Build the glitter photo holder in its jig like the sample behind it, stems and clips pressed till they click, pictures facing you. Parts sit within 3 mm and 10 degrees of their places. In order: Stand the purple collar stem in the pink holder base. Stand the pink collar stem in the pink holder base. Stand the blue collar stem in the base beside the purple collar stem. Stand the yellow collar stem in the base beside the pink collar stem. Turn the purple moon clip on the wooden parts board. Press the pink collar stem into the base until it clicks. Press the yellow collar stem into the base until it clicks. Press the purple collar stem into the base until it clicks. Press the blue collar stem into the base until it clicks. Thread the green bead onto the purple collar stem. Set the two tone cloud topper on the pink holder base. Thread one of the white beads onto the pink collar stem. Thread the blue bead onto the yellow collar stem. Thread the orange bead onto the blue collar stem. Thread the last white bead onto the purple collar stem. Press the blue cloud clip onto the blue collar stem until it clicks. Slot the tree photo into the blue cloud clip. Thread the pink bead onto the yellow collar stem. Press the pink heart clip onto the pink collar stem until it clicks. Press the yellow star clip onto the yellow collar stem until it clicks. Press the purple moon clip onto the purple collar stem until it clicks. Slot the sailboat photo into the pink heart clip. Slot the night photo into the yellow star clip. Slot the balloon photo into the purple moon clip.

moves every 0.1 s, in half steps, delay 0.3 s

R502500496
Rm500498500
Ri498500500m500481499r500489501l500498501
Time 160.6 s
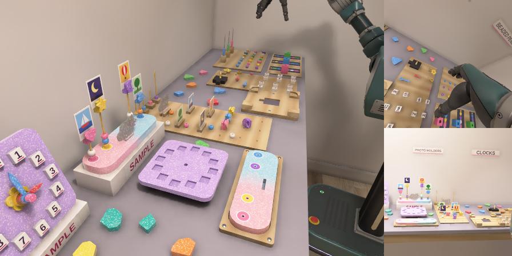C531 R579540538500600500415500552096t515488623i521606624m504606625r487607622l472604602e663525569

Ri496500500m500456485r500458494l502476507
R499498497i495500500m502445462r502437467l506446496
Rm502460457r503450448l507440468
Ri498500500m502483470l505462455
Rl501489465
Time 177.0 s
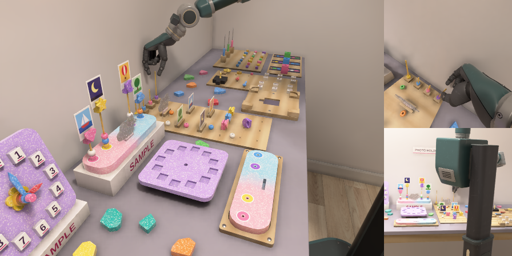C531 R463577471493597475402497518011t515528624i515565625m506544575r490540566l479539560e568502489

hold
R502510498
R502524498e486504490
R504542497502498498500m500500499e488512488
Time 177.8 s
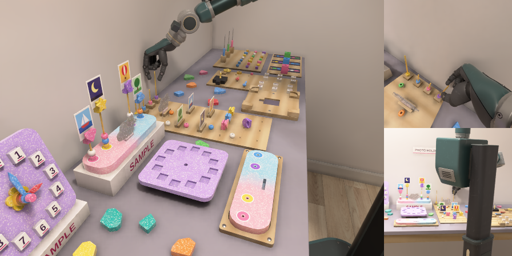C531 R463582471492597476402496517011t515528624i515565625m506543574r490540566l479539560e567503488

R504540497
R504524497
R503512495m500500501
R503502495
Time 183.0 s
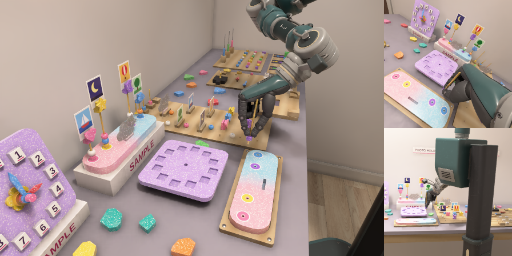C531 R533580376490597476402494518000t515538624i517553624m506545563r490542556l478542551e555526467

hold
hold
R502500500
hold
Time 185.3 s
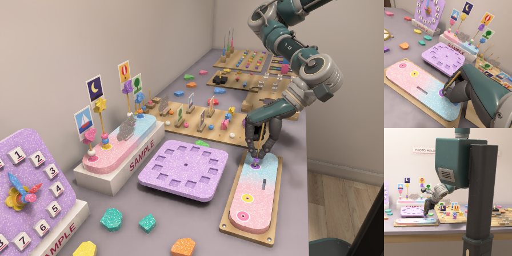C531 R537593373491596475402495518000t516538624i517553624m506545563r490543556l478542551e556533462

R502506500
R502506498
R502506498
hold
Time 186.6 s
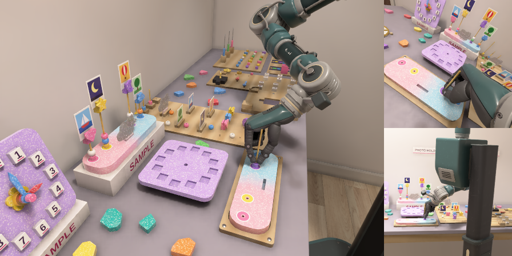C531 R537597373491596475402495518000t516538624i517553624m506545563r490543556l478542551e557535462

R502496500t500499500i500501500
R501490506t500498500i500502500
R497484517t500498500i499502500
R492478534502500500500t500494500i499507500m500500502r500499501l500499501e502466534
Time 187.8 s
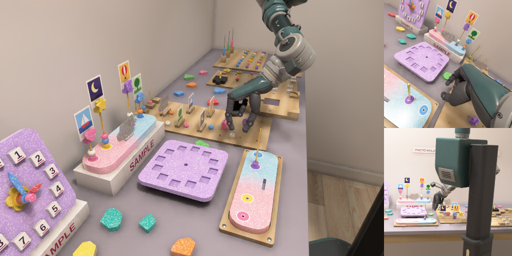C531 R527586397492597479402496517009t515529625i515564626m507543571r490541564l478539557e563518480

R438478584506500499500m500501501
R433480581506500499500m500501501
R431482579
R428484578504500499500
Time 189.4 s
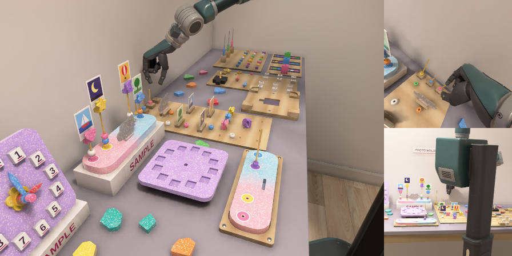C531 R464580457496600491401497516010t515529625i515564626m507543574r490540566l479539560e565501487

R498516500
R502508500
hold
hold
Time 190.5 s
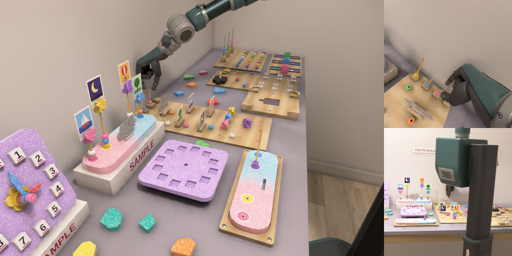C531 R459586459496600493401497517010t515529625i515564626m507543574r490540566l479539560e559504481

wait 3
R502510498
R504522497
R504536497
R504544499500500502500
R504544499
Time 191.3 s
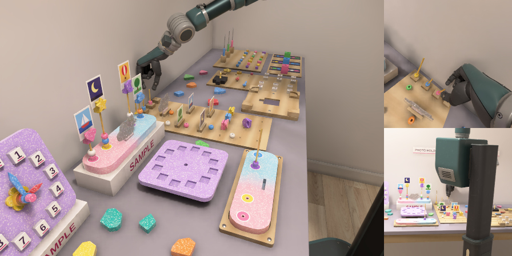C531 R459586459496600493401497517010t515529625i515564626m507543574r490540566l479539560e559505481

R504536497
R502522500
R504512497
hold
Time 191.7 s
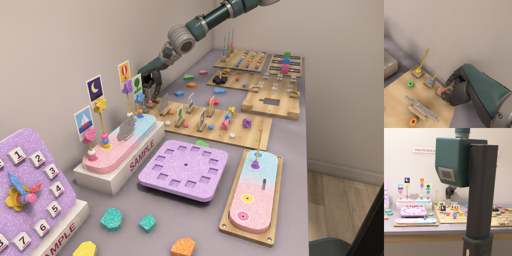C531 R459595459495600493401497516010t515529625i515564626m507543574r490540566l479539560e558509479

hold
hold
Rt499506500i500494500
hold
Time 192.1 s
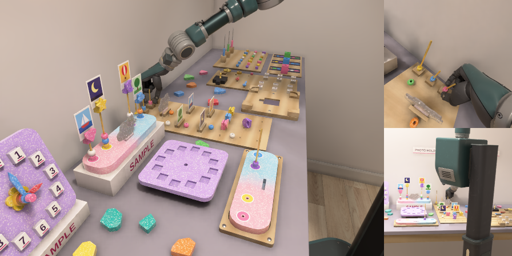C531 R459599459495600493401496516010t515529625i515564626m507543574r490540566l479539560e557511478

Rt500506500i501494500
Ri501494500
Rt501505498i501495498
Rt501509497i501491497m500500497r500500498l500500498
Rt501512496i501490496r500500497l501500497
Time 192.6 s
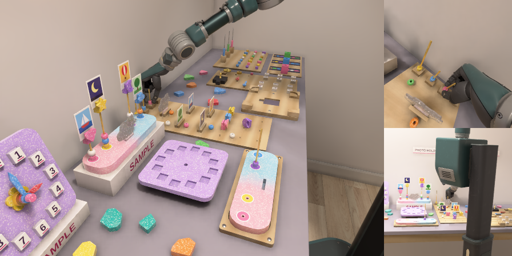C531 R459599459495600493401496517003t515534625i516560626m507544574r490540566l479539560e557511478

Rm500500497
Rm500500497r500500497l501501497
Ri502489497m500500497r500500497
Rm500500497l500500498
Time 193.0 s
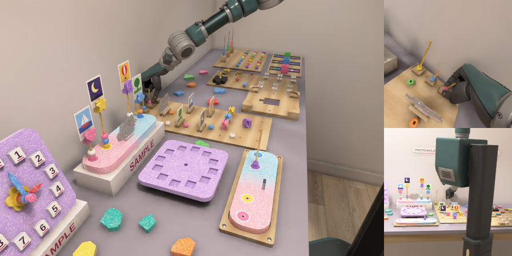C531 R459599459495600493401496517001t515535624i516558626m507544571r490540563l479539557e557511478

Rm500500497r500500497l500500498
hold
R504494497m500500497r500501497l500501498
R504488497
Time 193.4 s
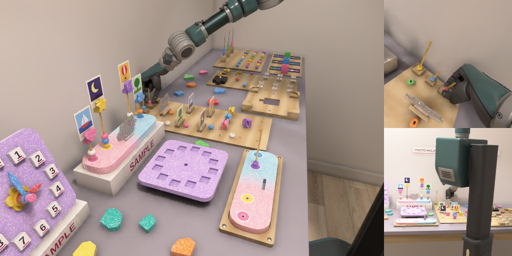C531 R459599459495600493401496517001t515535624i516558626m507544568r490540560l479540555e557511478

R504476497m500500497l500501498
R504464497m500501498r499501499
R509448492
R522432484
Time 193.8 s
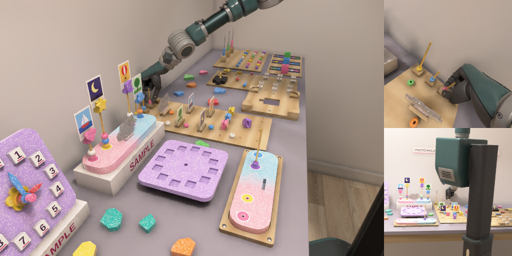C531 R459598459495600493401496517001t515535624i516558626m507544565r491541557l479541552e557510478

R538424465r500501499l500501500
R557432445e532464533
R569444429
R573458420500500500500
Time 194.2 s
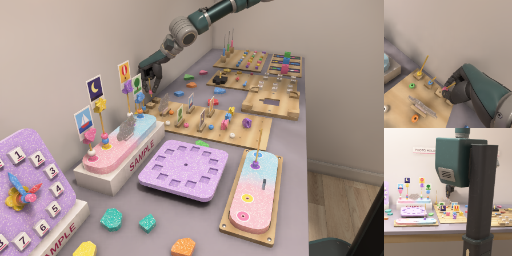C531 R462586457495600493401496517002t515535624i516558626m507545563r490542557l478541551e560506482

R574468414
R574476412
R572480410500500500500
R567484407
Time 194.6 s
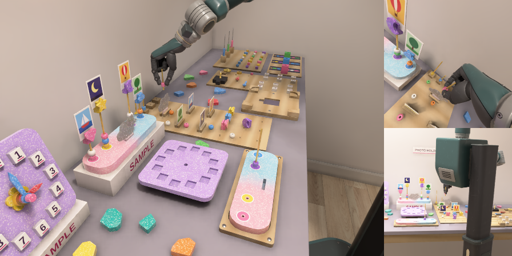C531 R476575442494600493402495517002t515535624i516558626m507545563r490542556l478542551e567500488

R564488403e474508480
R564490401
R560492400
R559496398
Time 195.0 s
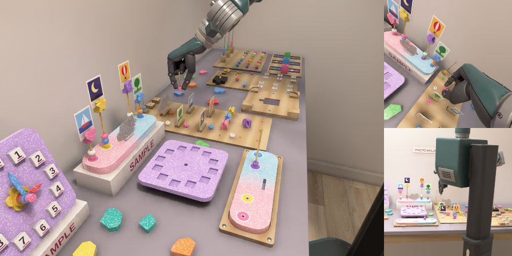C531 R488571426494600493402495517002t515535624i516558626m507545563r490542556l478542551e567501488

R555498397500500500500
R553500395e447532438
R551502396e444532427
R546502394e447536420
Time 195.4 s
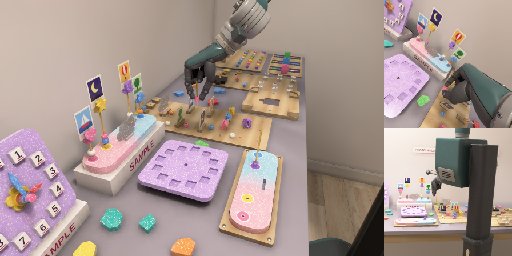C531 R502570403494600493402495517002t515535624i516558626m507545563r490542556l478542551e559505481

R544506393e450538409
R542508391500500502500e454538400
R538508392e461536395
R536512390e471534391
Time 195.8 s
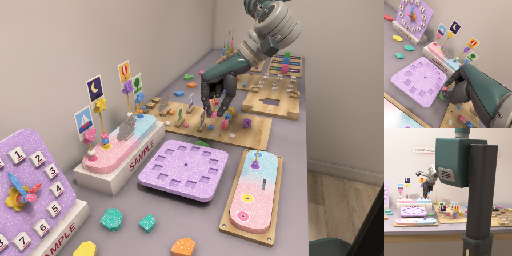C531 R512570381494600493402495517002t515535624i516558626m507545563r490542556l478542551e547513466

R532514391e479532390
R528518392e487530393
R521518403e495526403
R516518420e500520421
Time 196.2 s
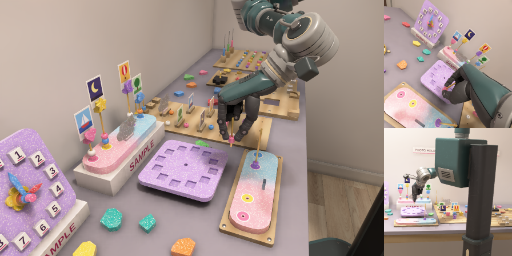C531 R520572358493600493402494517002t515535624i516558626m507545563r490542556l478542551e539520443

R512518441e504514442
R507518456
R505516471
R503514481
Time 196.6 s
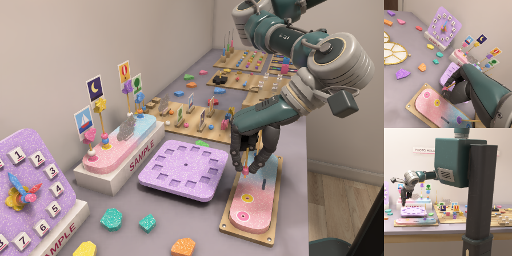C531 R524576339493600494402494517002t515535624i516558626m507545563r490542556l478542551e537526422

R502510489
hold
hold
hold
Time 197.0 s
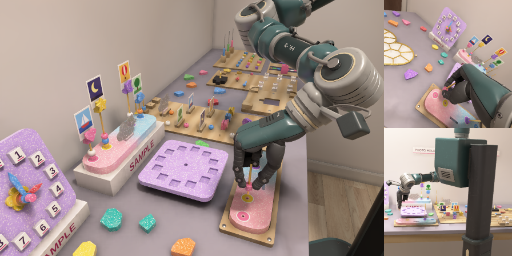C531 R524580334493600493402494517002t515535624i516558626m507545563r490542556l478542551e538528415

hold
Rt502510497i501489496r500501500
R502500500500500502500
hold
hold
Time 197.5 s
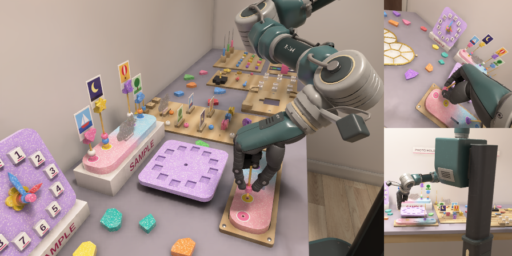C531 R524580333493600493402494517002t515535624i516558626m507545563r490543556l478542551e538528415

hold
R502500500
hold
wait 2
R502512502500500498500
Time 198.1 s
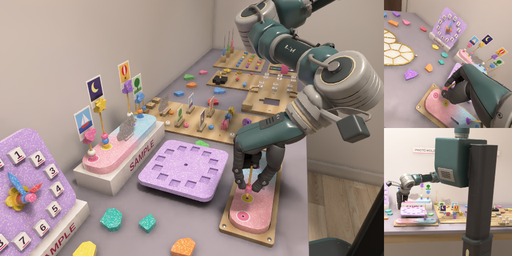C531 R524580334492599493402493517002t516534625i516558626m507545563r490543556l478542551e538528415

R501528504
R501546504
R500554500e510518500
R502546498e508514499
R502530498e506510499
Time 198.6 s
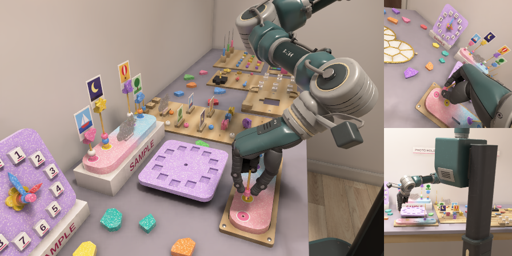C531 R524584334493600493402494517002t516534625i516558626m507545563r490543556l478542551e539530416

R504518499e504506499
R504512499
R502508500
R502506500t500510497
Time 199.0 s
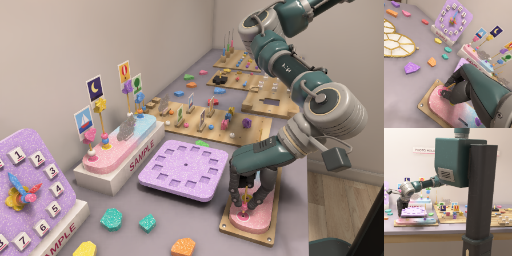C531 R524592334493600493402494517002t516534625i516558626m507545563r490543556l478542551e541533416

R502506500
R502506500
R502506498
R502506498
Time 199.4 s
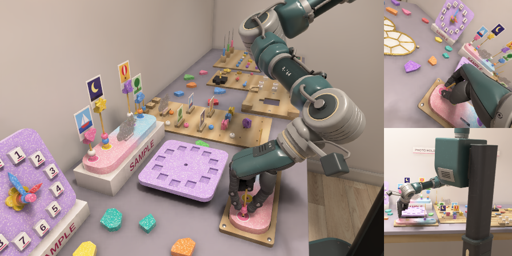C531 R524595334493600493402494517002t516534625i516558626m507545563r490543556l478542551e542534416

hold
hold
hold
R502506500
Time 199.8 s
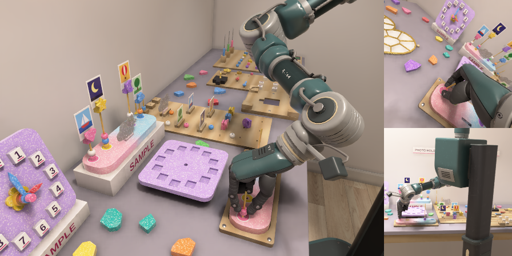C531 R524596334493600493402494517002t516534625i516558626m507545563r490543556l478542551e542534415

R502512500
hold
hold
R504500499
hold
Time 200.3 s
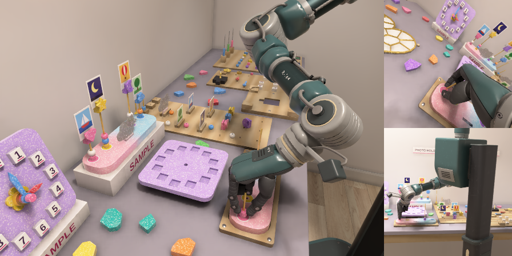C531 R524597334493600493402494517002t516534625i516558626m507545563r490543556l478542551e542535415

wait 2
Rt500505499i501495498
R502496498t501500500i500499500
R502494498t500499500i500501500
R502492500t500499500i500501500
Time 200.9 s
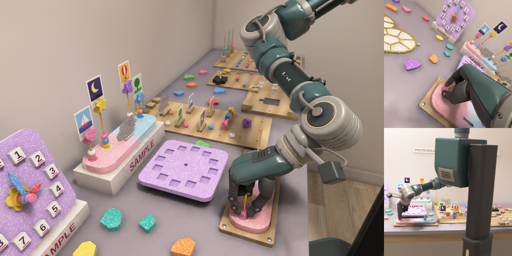C531 R524598334493600493402494517002t516534625i516558626m507545563r490543556l478542551e542535415

R504490510t500498500i500502500
R506486521498498500500t500497500i500503500
R505478540498496500500t500495500i499506500m500498503r500498503l501498502
R506470560498494500500t499497500i499505500m500498505r500499503l500499503e489478567
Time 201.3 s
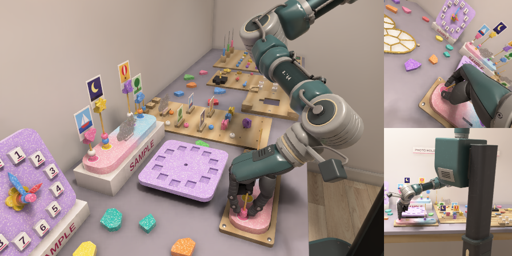C531 R524597335493600493402494517005t516532625i516559626m507545563r490543556l478542551e542535416

R503464585498494500500i499503500m499499507r500498507l501498505e492468595
R500462602496494499500t500501499r500499505l500499504e500460616
R493464609496492499500r500500504e510454626
R486466608496492501500m500500502r500500502l500500502e520450626
